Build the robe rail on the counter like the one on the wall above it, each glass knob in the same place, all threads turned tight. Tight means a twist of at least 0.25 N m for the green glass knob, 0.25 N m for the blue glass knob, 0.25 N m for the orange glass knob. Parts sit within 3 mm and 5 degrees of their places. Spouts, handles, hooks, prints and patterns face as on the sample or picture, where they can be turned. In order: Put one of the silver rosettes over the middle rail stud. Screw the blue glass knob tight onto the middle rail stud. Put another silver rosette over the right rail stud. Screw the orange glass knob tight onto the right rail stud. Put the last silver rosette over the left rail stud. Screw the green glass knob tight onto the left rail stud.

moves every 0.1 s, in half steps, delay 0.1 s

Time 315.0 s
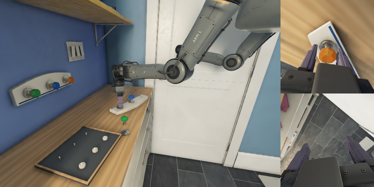C520 R577560521500600500583500556094e639520456 L468587443500600500468500595049e537520386

L500500500500394500500
L500500500500396500500
L500500500500396500500
L500500500500394500500
L500500500500394500500
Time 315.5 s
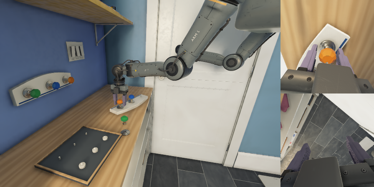C520 R577560521500600500583500556094e640520456 L468587443500600500403500523049e537518392

L500500500498396501500e496482534
L498500501498396501500
L498500501500394500500
L500500500500394500500e497474539
L500500500499404498500
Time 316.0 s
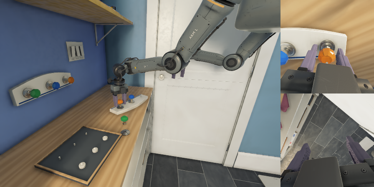C520 R577560521500600500583500556094e640520456 L468587443500600500423500437049e537512403

L500500500499440498500
L500498500498480501500
hold
hold
L500500500500500500477
